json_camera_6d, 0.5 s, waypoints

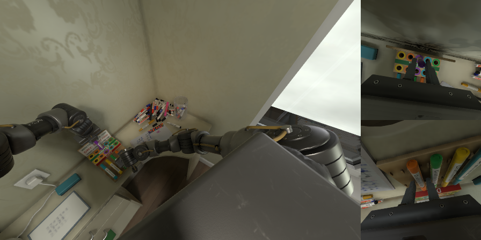R -363 231 758, -54 23 81, -54 64 -55, 27. L -507 119 706, -29 47 84, 54 -64 55, 23. Base. Camera 758, 0 -65 -76
{"right": {"position": [-0.363, 0.231, 0.758], "rotation": [0.642, 0.733, 0.224, -0.540, 0.640, -0.547], "gripper": 0.027}, "left": {"position": [-0.507, 0.119, 0.706], "rotation": [-0.786, -0.614, 0.066, 0.544, -0.637, 0.546], "gripper": 0.023}, "base": [0.000, 0.000, 0.000]}

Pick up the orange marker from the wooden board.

{"right": {"position": [-0.364, 0.232, 0.760], "rotation": [0.642, 0.733, 0.224, -0.539, 0.639, -0.548], "gripper": 0.000}, "left": {"position": [-0.498, 0.099, 0.673], "rotation": [-0.786, -0.614, 0.065, 0.543, -0.638, 0.546], "gripper": 0.023}, "base": [0.000, 0.000, 0.000]}
